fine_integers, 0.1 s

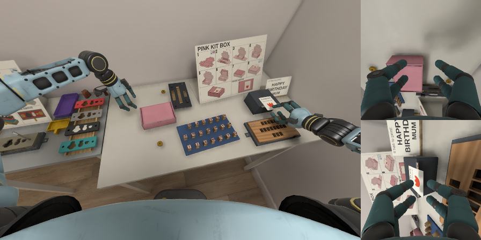R 501 -473 90, 84 19 -51, -50 -10 -86, 24, tips 19 -21 131, 19 19 130, -19 19 130, -19 -19 130. L 535 240 111, 6 -23 -97, 97 26 0, 54, tips 18 35 131, 19 -35 131, -19 -35 131, -19 35 131. Base. Head 0 56. Camera 125 -1 564, 56 0 -83, 0 -100 0
50118,-47281,9049,-17159,13862,-7830,2432,1864,-2115,13055,1857,1937,12967,-1857,1903,12982,-1857,-1858,12991,53511,24034,11059,17883,23361,-2186,5357,1842,3507,13086,1857,-3470,13102,-1857,-3505,13118,-1857,3526,13060,0,0,0,-10,9757

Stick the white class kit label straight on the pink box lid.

51951,-47285,7877,-17146,13892,-7895,2930,1863,-2303,13119,1857,2294,13053,-1857,2252,13068,-1857,-2163,13103,53498,24048,11059,17877,23350,-2206,5405,1842,3527,13088,1857,-3506,13104,-1857,-3491,13131,-1857,3562,13063,-7,14,-1,-10,9738
